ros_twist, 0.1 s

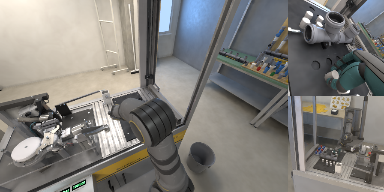R 463 -7 18, -1 0 -100, 50 -87 -1, 15, tips 13 26 104, 18 54 105, 3 54 104. Base. Camera 16 123 619, 69 -33 -65, -43 -90 0

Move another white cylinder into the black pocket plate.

twist: {linear: {x: 0.006, y: 0.005, z: 0.091}, angular: {x: 0.00, y: 0.00, z: 0.00}}
gripper: {position: 0.000}
thumb: {thumb_x: 0.000, thumb_y: 0.000, thumb_z: 0.000}
index: {index_x: 0.000, index_y: 0.000, index_z: 0.000}
middle: {middle_x: 0.000, middle_y: 0.000, middle_z: 0.000}
cmd_vel: {linear: {x: 0.000, y: 0.000}, angular: {z: 0.00}}
